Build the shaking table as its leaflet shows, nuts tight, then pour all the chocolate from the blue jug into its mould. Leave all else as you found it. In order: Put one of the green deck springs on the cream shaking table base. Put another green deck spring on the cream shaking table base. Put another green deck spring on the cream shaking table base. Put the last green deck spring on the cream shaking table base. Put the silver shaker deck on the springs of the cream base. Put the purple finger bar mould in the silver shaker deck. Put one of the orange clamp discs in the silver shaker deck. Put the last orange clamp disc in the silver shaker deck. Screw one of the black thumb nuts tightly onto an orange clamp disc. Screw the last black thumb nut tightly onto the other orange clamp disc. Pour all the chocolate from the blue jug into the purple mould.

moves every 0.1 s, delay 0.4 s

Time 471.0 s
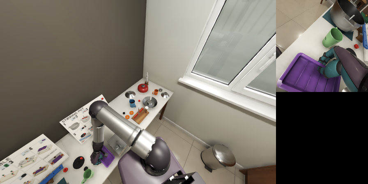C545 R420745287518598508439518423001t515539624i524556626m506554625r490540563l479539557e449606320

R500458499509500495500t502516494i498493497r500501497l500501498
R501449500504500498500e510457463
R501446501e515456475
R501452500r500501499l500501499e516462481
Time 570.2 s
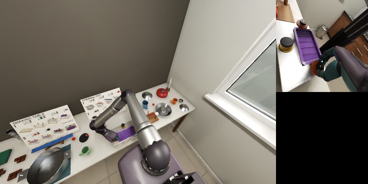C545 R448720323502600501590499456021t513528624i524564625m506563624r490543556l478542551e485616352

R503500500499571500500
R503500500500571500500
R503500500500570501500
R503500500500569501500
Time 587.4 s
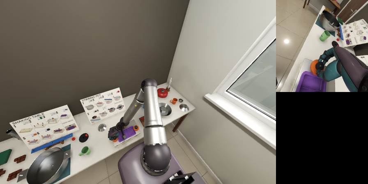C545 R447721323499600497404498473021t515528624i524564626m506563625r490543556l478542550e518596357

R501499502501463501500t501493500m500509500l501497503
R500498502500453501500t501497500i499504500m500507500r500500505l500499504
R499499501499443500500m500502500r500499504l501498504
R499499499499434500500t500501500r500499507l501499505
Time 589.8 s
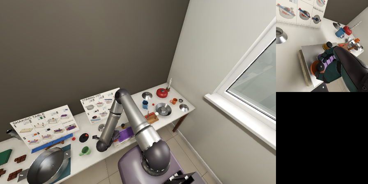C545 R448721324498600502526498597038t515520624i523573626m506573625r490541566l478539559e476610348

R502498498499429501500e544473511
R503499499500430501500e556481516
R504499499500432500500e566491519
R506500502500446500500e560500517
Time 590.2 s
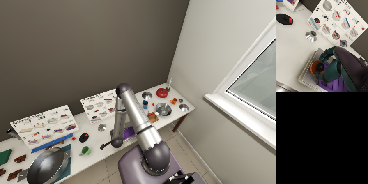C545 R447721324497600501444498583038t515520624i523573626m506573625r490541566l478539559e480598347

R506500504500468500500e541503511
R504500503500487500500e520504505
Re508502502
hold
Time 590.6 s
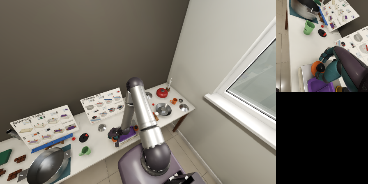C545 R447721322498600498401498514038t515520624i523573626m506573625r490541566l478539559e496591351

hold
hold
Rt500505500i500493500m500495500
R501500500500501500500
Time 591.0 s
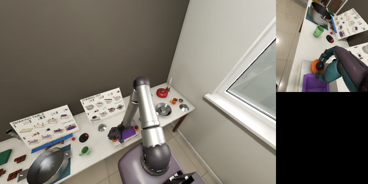C545 R448721323498600498400498495038t515520624i523573626m506573625r490541566l478539559e506591354

R501500500500502500500t500505500i500493499m500495500
R501499499500504500500t500504500i500493499m500495500
R501499499500506500500t500504500i500498500m500495500
R501499499500512500500t500499500i500499500m500495500
R500499498500530500500t500499500m500495500
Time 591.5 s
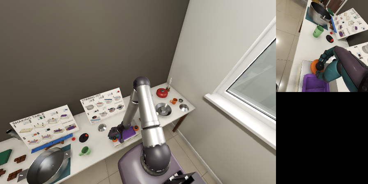C545 R448721323498600498400498496029t515524624i523567626m506569625r490541566l478539559e506591354

R500499499500550500500t501506499i499495499m500498499e455505489
R501500499500564500500t502513497i499493498m500496498r500500497l501501498
R503501500501571499500t502519495i499492498m500495497
R504501500501573498500r500500497l501501497
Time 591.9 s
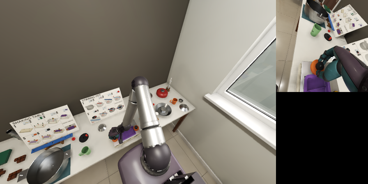C545 R447721323497600497401498512026t515525625i524566626m506564626r490541566l478539559e500590352

R504500499501573498500m500494498r500500497e464534492
R503500499501573498500t503516496l500500498e475537496
R503500499500574498500r500500497l500500498
R503500498500574499500i499493498r500500497l500500498
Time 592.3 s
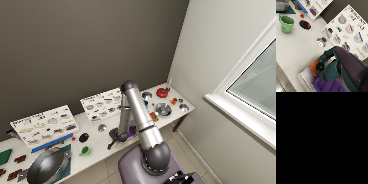C545 R447721323496600499431498572022t514526624i524562625m506564625r490541563l479540557e488594350

R502500498500574499500e497537503
R502500498500574499500r500501497l500501498
R501500498499574499500
R501500499499574500500
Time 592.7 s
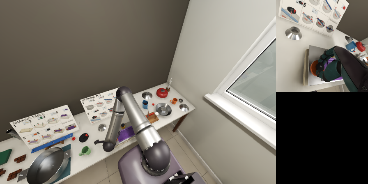C545 R447720324497600502512498599022t515527624i524563625m506564625r490541560l479540555e479606348

R501500499499573500500m499493497r500501498l500501498e522527511
R501500499500573500500
R501500500500573500500e536523514
R500500500500573500500
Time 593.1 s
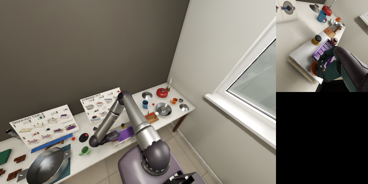C545 R448720323501600503590498544022t515527624i524563625m506564625r490541557l478541552e481619350

R501500501499573500500e554520515
R501500501499573501500
R501499501500573501500
R501499501500573501500
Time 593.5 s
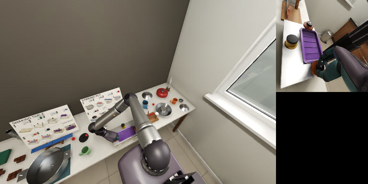C545 R448720323503600502595498469022t515527624i524563625m506564625r490542556l478542551e488625354

R501499501500573500500e576505503
R502499501500573501500
R502499501500572501500
R502499501501567501500
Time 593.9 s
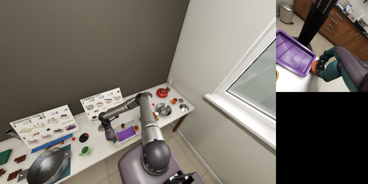C545 R448721323503600499537498407021t515527624i524563625m506564625r490542556l478542551e507631358

R502499501501560501500
R502500500501553501500
R502500500501541501500
R503500498500529501500
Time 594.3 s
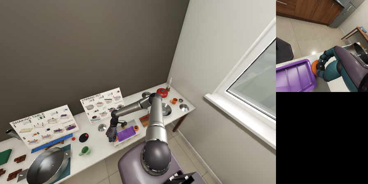C545 R447721323502600497452499412021t514528624i524563625m506565625r490542556l478542551e532631359

R503500497500522501500t502513496i498491497r499501500
R503499498500519501500
R502498499501519501500
R501498501501519500500
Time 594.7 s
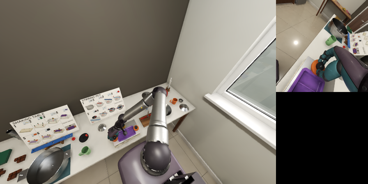C545 R447721324501600497411499455021t515528624i524564625m506565625r490542556l478542551e537616359

R502499501502519500500
R502499501502515500500t502511498i499494499m501494498
Rt502510498i499495499m501495498
hold
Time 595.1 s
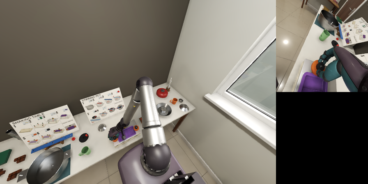C545 R448721323499600496402498478021t515527624i524563625m505565625r490543556l478542551e511592355

Rt501510498i499494498
Rt501511498i499493498m499494498
R502499500
R502499500500498500500t500505499i499497499m500497499
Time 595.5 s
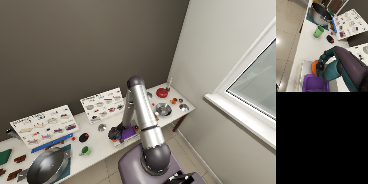C545 R448721323498600498400498494022t516527624i524564626m507565625r490543556l478542551e498587351

R502499500500496500500t500499500i500501500m501500500
R502499500500490500500t500497500i500503500m501503500e525508510
R501499499499482500500t500495500i500504500m500504500e549519518
R501500498499476500500t499492500i499509500m500507500r500499502l500499501
R502500500500473500500t499495500i500507500r500498506l501498506e603567523
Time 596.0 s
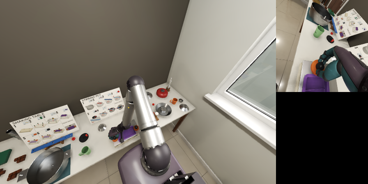C545 R448721323498600498400498493023t516527625i524565626m506566626r490543556l478542551e498587351

R501499503501473500500t499498500i500504500m500503500r500499505l500499504
R501498506501469501500r500499503l500499503
R500497504501459501500r500500502l501498503
R500498501500449501500l501498503
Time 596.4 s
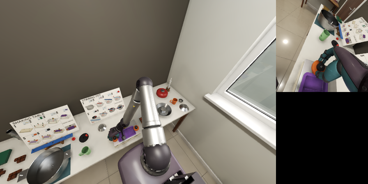C545 R448721322499600496404498472035t516521625i524571626m507571626r490542557l478541551e510593355

R499499498499439500500r500500502
R499499498499433500500r500500502l500500502
R499499497499429499500r500500502
R500499497499428499500r500500502
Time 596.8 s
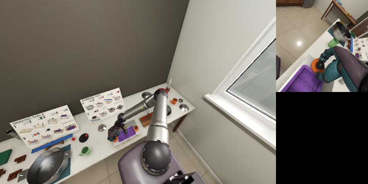C545 R447721324500600499429499430038t515520625i524573626m507573626r490541562l479538557e540627357

R500499497500427499500l501501501
R500499497500427499500
R501499498501427499500r500499501e430489490
R501500498501427499500
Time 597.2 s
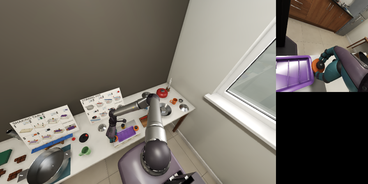C545 R447721324501600499492499400038t515520625i524573626m507573626r490541564l478538559e528633359

R501499498501427499500
R501499498501427499500
R501499499502426499500e457481484
R501499499502426500500
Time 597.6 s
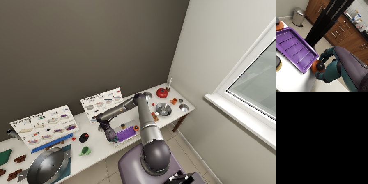C545 R448721324502600500571499429038t515520625i524573626m507573626r490540566l479539560e504631358

R501499500501427500500
R501499499501427500500
R502499499501427500500e485469491
R502499499501427500500
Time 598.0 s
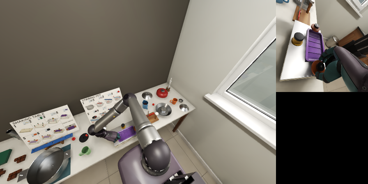C545 R448721324501600501600499509038t515520625i524573626m507573626r490540566l479539560e487625353

R502499499501427500500e500467497
R502498499500428500500
R502498499500428500500
R502498499500428501500
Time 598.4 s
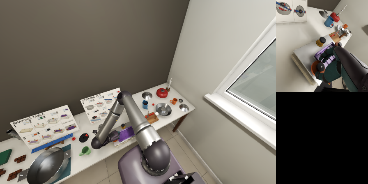C545 R448721324499600502557498582038t515520625i524573626m507573626r490540566l479539560e479616350

R502499499500428501500e529465505
R503499499500428501500
R503499499500428500500e547473510
R504499499500431500500
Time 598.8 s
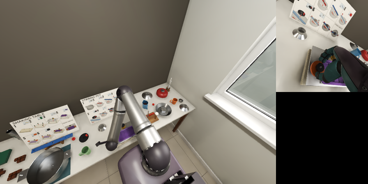C545 R447721324498600501473498596038t515520625i524573626m507573626r490540566l479539560e480604348

R506500501500449500500
R507500502500472499500
hold
hold
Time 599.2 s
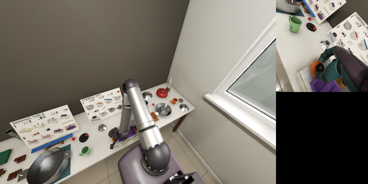C545 R446721323497600499409498542038t515520625i524573626m507573626r490540566l479539560e490592350

hold
Rt500505500i500495500m500496500
R501500500500501501500t500506500i500494500m500494500
R501500500500503500500t500506500i500494500m500494500
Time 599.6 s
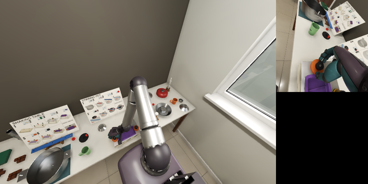C545 R448721324498600499400498508038t515520625i524573626m507573626r490540566l479539560e501590352

R501500499500504500500t500505500i500494500m500494500
R500499499500507500500t500505500i500498500m500494500
R500499499500512500500t500505500m500494500
R500499499500527500500t500502499i499497499m500498499
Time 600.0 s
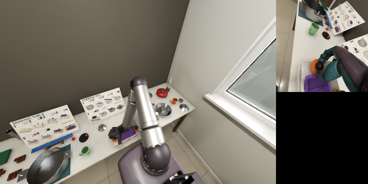C545 R448721324498600498400498509029t515525625i524568626m507569626r490540566l479539560e502590353

R500500499500544500500t501508498i499494499m499497498r500500499l500500499
R501500499500556500500t503514496i499492498m499495497r500500497l500500497e461518492
R502500499501560500500t505518495i499493498m500494498
R503500499501562499500m500495498r500500497l501500497
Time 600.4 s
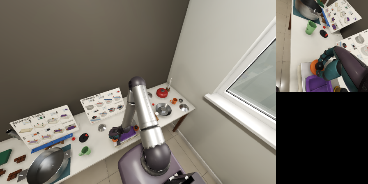C545 R447721324498600498402498520023t514527625i524566626m507564626r490540566l479539560e499590352

R503499498501562499500i499492498m500495498r500500497l501501497e470529494
R502499498501562499500
R501499498500562499500r500500497l500500498
R501499499500562499500r500501497l500500498e489530500
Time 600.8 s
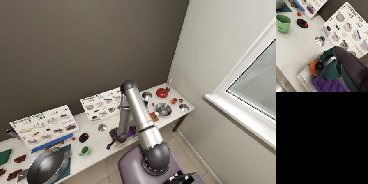C545 R447721324496600499434498575020t513528624i524564625m506562625r490540563l479539557e488594350

R501499499500559499500
R501499499500542499500r500501498l500501498
hold
hold
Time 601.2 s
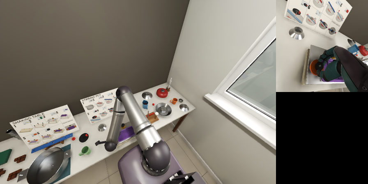C545 R448721324497600502501498600020t514528624i524564626m506562625r490540560l479540554e479604348

Rt505516496r500501499l500501499
hold
R501499501500503500500t505520494i498490497m500494498r500501499
R501499501500514500500t505531489i497485495m499490496r499501499
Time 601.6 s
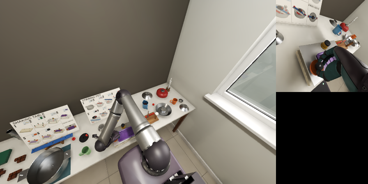C545 R448721323499600503545498589020t514528624i524564626m506562625r490541558l478541552e478612348

R501499500500527500500t506535485i497482493m499488494e505514504
R501499500500536500500t506536484i497481493m499487494r500501499
R501499500500538500500t507536485
R501499501500527500500t507535485
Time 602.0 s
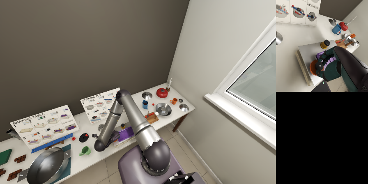C545 R448721323500600503550498587020t515528625i524564626m506561625r490542557l478541551e477613349

hold
R502499501500505500500
hold
hold
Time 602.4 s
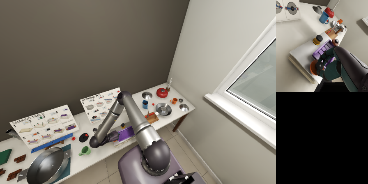C545 R448720323500600503578498563018t514529624i524564625m506561624r490543556l478542551e479616350

Rt506527490i497486495m500491496
Rt502510498i499495499m500497499
Rt500499500i500501500m500501500
Rt500497500i500503500m500503500
Rt500496500i500505500m500505500
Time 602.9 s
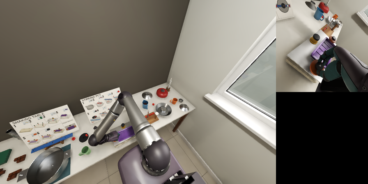C545 R448720323501600502582498557018t514529624i524563625m506560624r490543556l478542551e480618350

Rt501493499i500510500m500511500r500500503l500499501
Rt502494499i500506500m500509500r500499504l501498505
Rt502497500r500498507l500499504
Rt501501500m501502501r500499504l500499503
